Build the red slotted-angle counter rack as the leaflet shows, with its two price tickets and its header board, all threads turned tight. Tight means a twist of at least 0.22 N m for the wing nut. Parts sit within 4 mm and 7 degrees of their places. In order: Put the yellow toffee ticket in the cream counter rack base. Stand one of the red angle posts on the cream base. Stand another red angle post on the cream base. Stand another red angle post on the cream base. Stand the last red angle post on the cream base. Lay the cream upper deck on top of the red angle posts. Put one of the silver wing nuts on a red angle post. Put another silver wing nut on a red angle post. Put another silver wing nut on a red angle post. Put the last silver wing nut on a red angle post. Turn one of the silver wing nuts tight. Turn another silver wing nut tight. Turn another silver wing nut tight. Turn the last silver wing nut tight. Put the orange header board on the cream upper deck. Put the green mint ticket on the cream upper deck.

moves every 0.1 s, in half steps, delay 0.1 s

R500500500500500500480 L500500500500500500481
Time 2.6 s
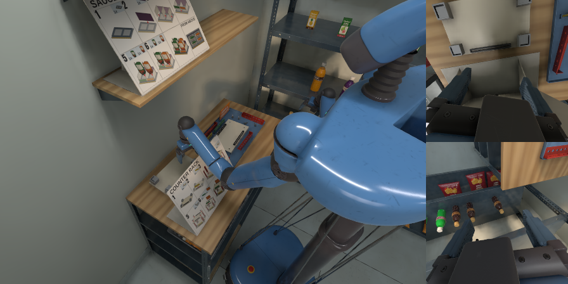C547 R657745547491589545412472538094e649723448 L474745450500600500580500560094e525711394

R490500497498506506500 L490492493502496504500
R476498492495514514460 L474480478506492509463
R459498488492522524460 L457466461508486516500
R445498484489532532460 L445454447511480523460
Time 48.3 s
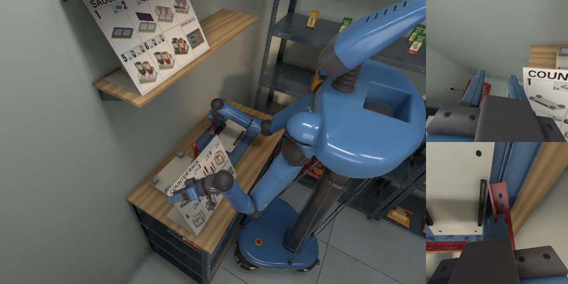C547 R513767542499588547400497503002e588742499 L460708376412547505530549582046e547751385

R529458498555462486500 L473478598529516501500
R528458496555462486500 L482498616529520493500
R530458495554462484500 L491510627529524486500
R529456493554462484500 L500516630527524483500
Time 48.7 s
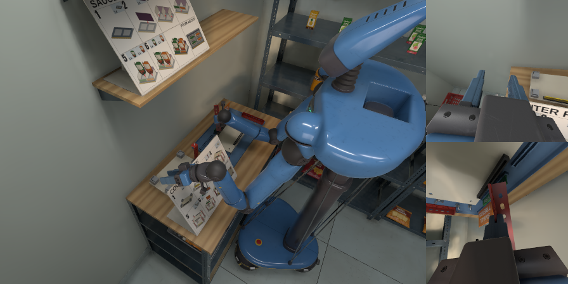C547 R520758541489563577404512476002e600750491 L455706401416547527544529585046e542749390

R526456493555462486500 L508516631526522481500
R525456491553462487500 L516514632525522479500
R525456491553462487500 L524514630524522478500
R524454489553464487500 L532514627523522476500
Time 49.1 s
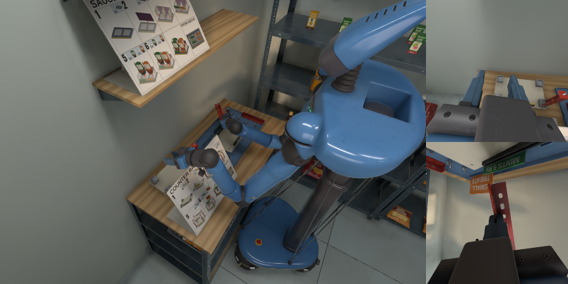C547 R525749539472535589414533460002e619757487 L457709426428551547558508581046e540748398

R525454487553464487500 L539514627519522474500
R522458483551464487500 L547512625518522472500
R520464483545468488500 L553512620518522472500
R515472486535474492500 L562512615515520471500
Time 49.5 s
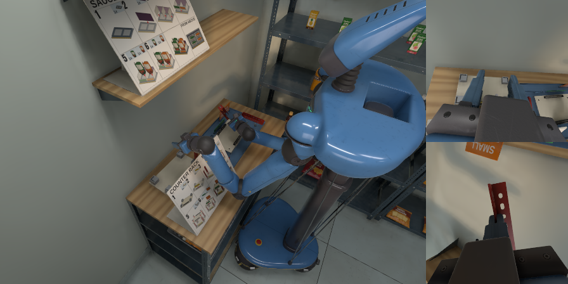C547 R530739535447502585433560457002e638759488 L467712457450556566570481569046e539747407

R511478488526482493500 L567512612512520471500
R507488493514490496500 L573512607509520470500
L579512604507520470500
R500500500501500502500 L585510600506520468500
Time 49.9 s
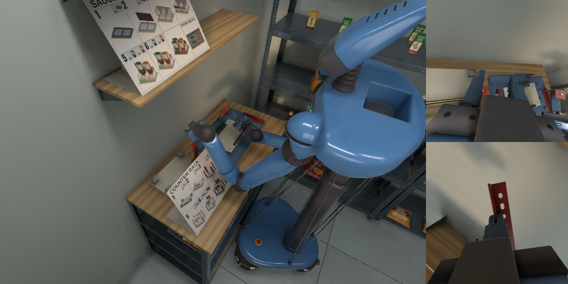C547 R532736534440494579439568459002e645759488 L481715478470559575573463558046e540746416

L591508594503520467500
L597508588501520468500
L599508581499520469500
L597506571498518471500
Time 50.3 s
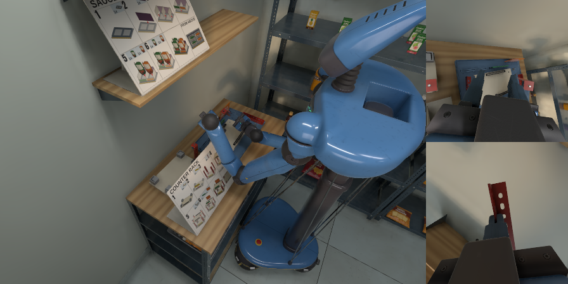C547 R532736534440493580438567459002e645759488 L504717501499562579568443546046e543744426

L593506559495516474500
L576506544496512479500
L554502529498508485500
L529500515497506492500
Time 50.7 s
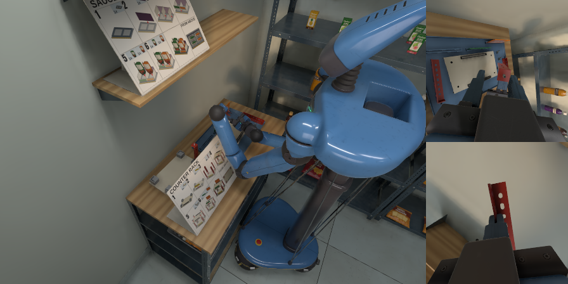C547 R532736534440493580438567459002e645759488 L519718511515563577562434542046e546744431

hold
hold
hold
L502508506
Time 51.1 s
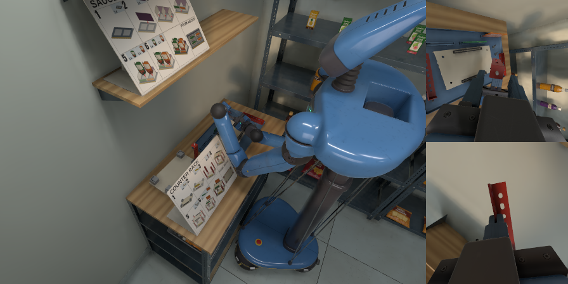C547 R532736534440493580438567459002e645759488 L521718512518563576562433541046e546743432

L504516517
L507522526
L508524528
L506520525502500499500
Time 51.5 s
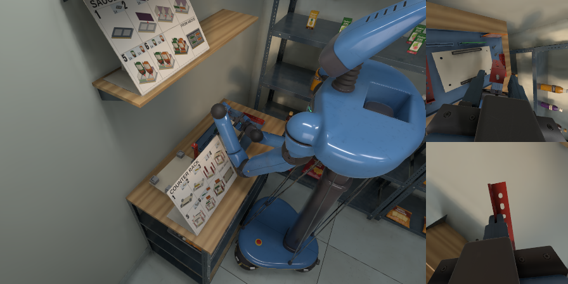C547 R532736534440493580438567459002e645759488 L522723517518563576562433541046e549744433

L505514516
L503506508
L501500502
hold
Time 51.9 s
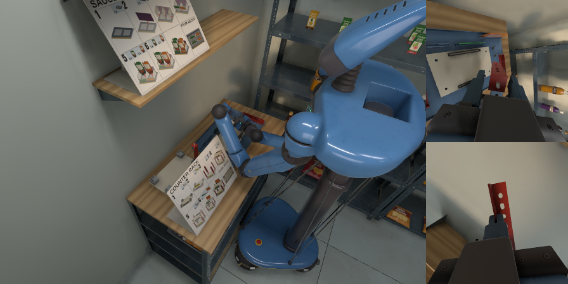C547 R532736534440493580438567459002e645759488 L523724520518562576562432541046e550745433

L500500500500500500460
L500500500500500500460
L500498500500500500460
L501498497500500500461
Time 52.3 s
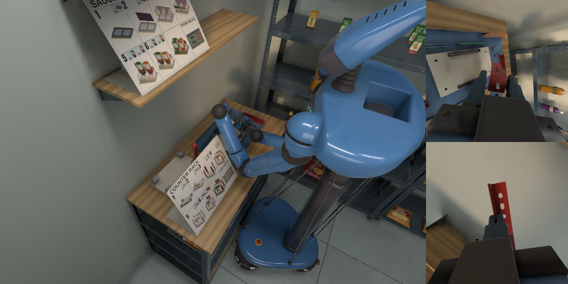C547 R532736534440493580438567459002e645759488 L523724520518562576562432541028e550745433

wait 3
L500500500
hold
hold
R500498500500500500511
hold
R501498502
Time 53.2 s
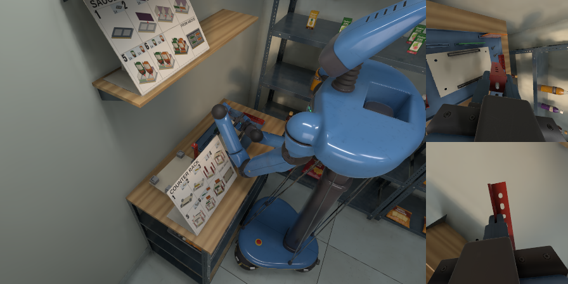C547 R532736534440493579439568459002e645759488 L523725520519562576561432540028e550745433

hold
hold
hold
hold
hold
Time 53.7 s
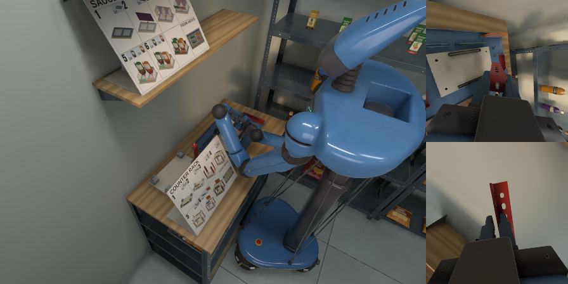C547 R532736534440493579438567459013e645759488 L523725520518563576562433541028e550745433

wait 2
R506500491
R514500481
R524502475498502504500
R532504475494506506500
R542506487490512514500
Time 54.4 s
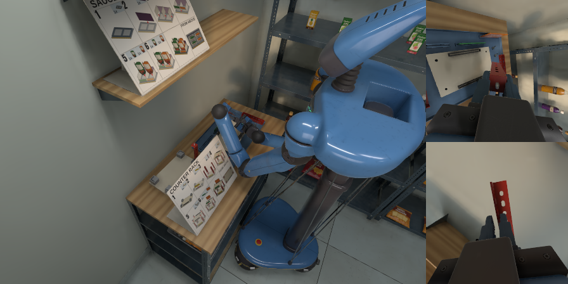C547 R536737530441493580437566459013e649758489 L523725520518563576562433541028e550745433

R549510502482518524500 L497496499
R557514518474526533500 L477492501497494499500
R563514531469532541500 L452488502493488497500
R564516537467534545500 L424482504490482495500
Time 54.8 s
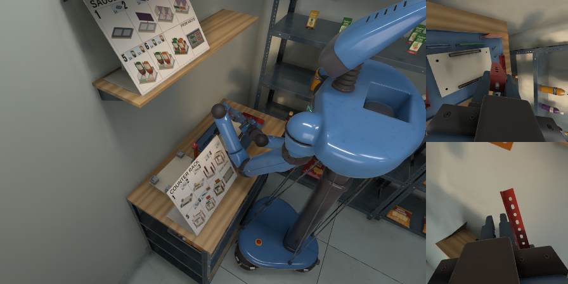C547 R547739531455496589419545461013e651758489 L520724520516564575560433544028e547742434

R566518541466536548500 L405474499486476493500
R568520540465538549500 L390468492483470492500
R568520540465538549500 L383468485482466490500
R567520538464538547500 L384480475482462490500
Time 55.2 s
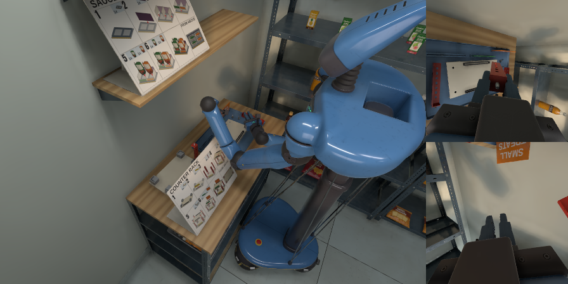C547 R562743540480509597402504479013e651758489 L498718519506572569546436562028e534731440

R566522536464538547500 L386494466479458490500
R565524534464538547500 L388512455478454488500
R565524534464538547500 L391528444478452488500
R564524533465538546500 L394538435476450489500
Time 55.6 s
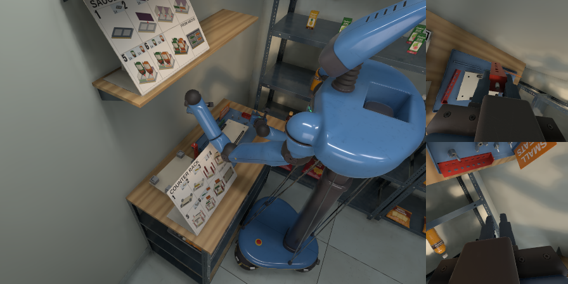C547 R576749548500532595406467511013e651758487 L473719511493582556517445582028e524722440

R563524531465536546500 L399540427476450489500
R562524529466536548500 L405540418476448489500
R559522529465536546500 L412538411476448492500
R557520525467536545500 L419538403474450493500
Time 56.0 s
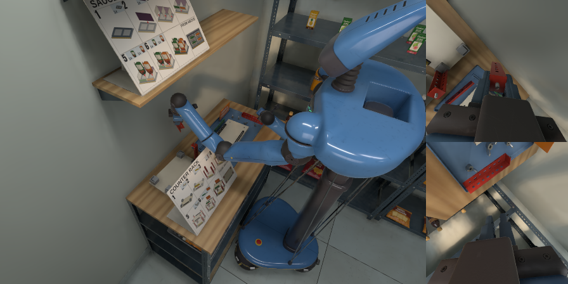C547 R591755556508561579434444550013e651758483 L448729492482593532474464590028e517716437

R553518523469534544500 L424534397474450493500
R548518524469532541500 L431532392474450493500
R546516523472530537500 L438528388472452494500
R543516522473528536500 L447526384472454497500
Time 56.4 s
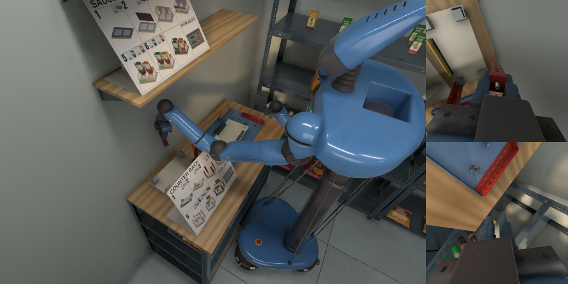C547 R601759561504578563465442574013e647758480 L434735471480598509444481581028e510710432

R540514522473528536500 L457524385473456496500
R538512518476526532500 L468522402477462498500
R533510519479524530500 L477520420480470499500
R529508515483518525500 L487520447486480500500
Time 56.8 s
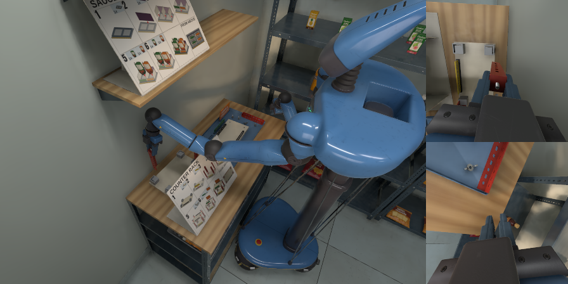C547 R609762565493588547495453588013e642759482 L425741448484598485422497562028e505705427

R521504510487514518500 L496518472493490500500
R510500505494508509500 L500510488
hold
R502500499
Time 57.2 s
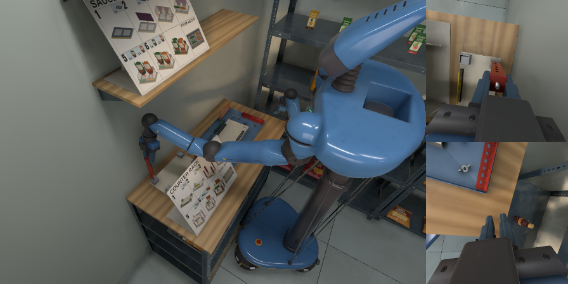C547 R613762567487590541508460591013e640759484 L424744442486597479417500556028e505705426

hold
hold
L502500499
L502502496
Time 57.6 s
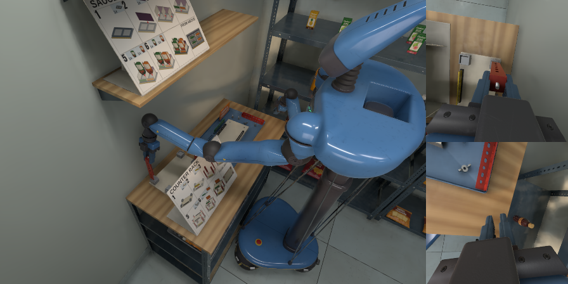C547 R613763567487590541508460591013e640759484 L424744442486597479418500557028e505706426

L502506496498498501500
L502508499
L500508500500500500500
L500506500
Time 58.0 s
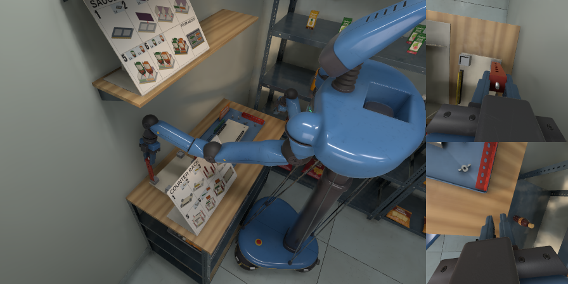C547 R613763567487590541508460591013e640759484 L424746442486597479417500556028e505707426

L500506500
L502508499
L502508499
L500508500
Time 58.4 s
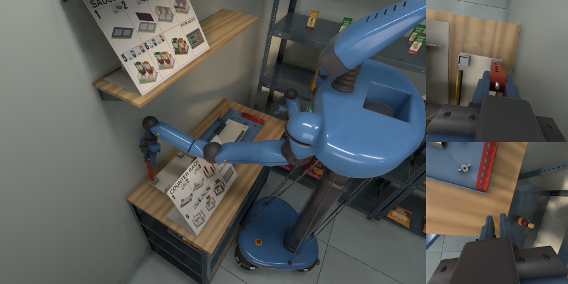C547 R613763567487590541508460591013e640759484 L424748442486597479417500556028e506707426

L500508500
L501508502
L503508501
L502508499
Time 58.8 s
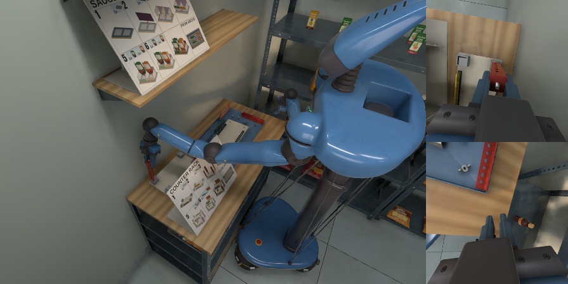C547 R613763567487590541508460591013e640759484 L424750442486597479417500556028e506708426

L500508500
L500508500
L500506500
L502508499
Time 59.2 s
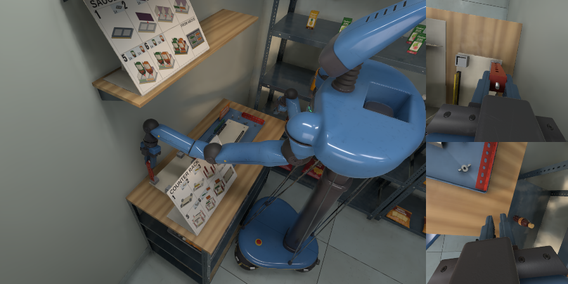C547 R613763567487590541508460591013e640759484 L424753442486597479417500556028e506708426

L502508499
L502508499
hold
L500506500
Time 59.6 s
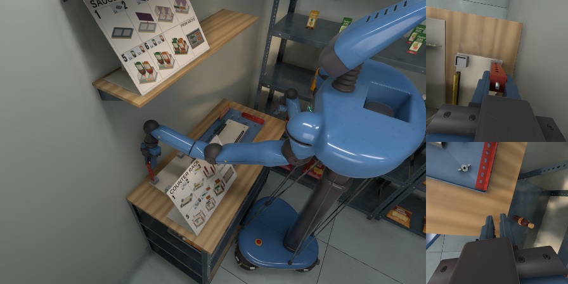C547 R613762567487590541508460591013e640759484 L424753442485597479417500556028e506709426

hold
hold
L500504500500500500514
L500502500
hold
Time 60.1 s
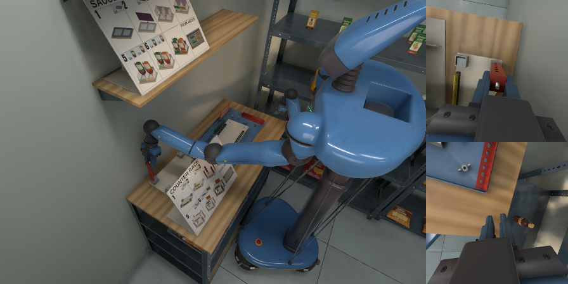C547 R613763567487590541508460591013e640759483 L424753442485597479417500556029e506709426

hold
hold
hold
hold
hold
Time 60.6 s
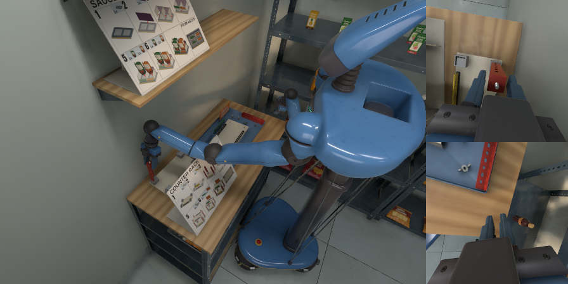C547 R613762567487590541508460591013e640759484 L424754442485597479417500556042e506709426

R480508499494506506500 L501488502
R458518498491512513500 L503476505
R440528498487516518500 L505462508
R425536498483520522503 L506454506
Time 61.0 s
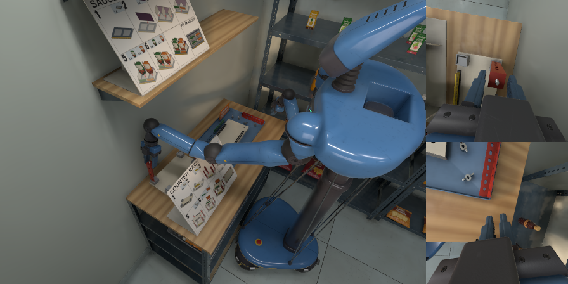C547 R605766567483592536518467592013e640759485 L425749443485597479417500556042e506708426

R410542496481526526500 L500452493501498502500
R400544493478530528500 L494454475505494504495
R404540490478528526500 L484458446508490505500
R417536489482524524503 L478466421509488506489
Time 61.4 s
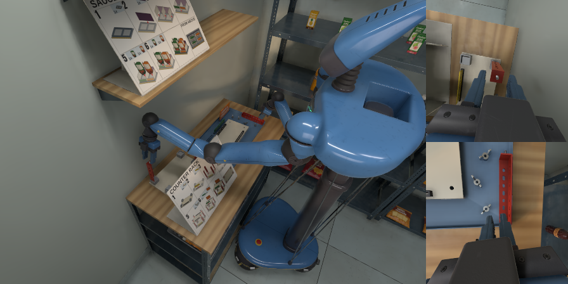C547 R584776566472592527542487590016e638759490 L423739437484597481415496552042e505707423

R432528491485518521495 L474472400511486510500
R451520494488514515500 L474474386511482514489
R475510497494508509500 L480474380511482514500
R492502498 L487472380509484513495
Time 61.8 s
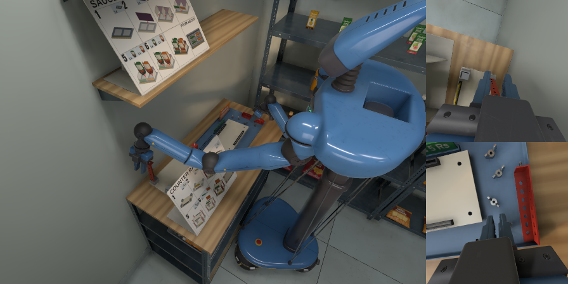C547 R573781564464591522552500585011e636759491 L418732410476596488410482539020e503711409

L494472380509484513500
L501472379508484516500
L507472377505484516500
L513472380505484516500
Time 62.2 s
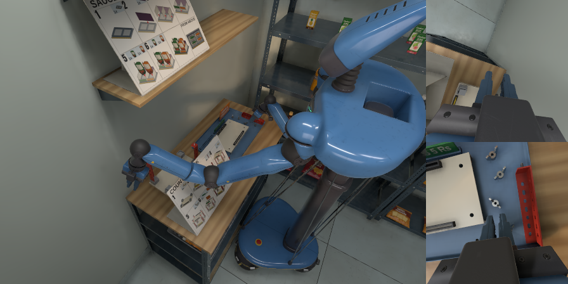C547 R573781564464591522552500585011e637759491 L418726383466593489409470527020e504715394

L519468381505484516500
L525470384505484516500
L530470391502484515500
L533474403501486513500
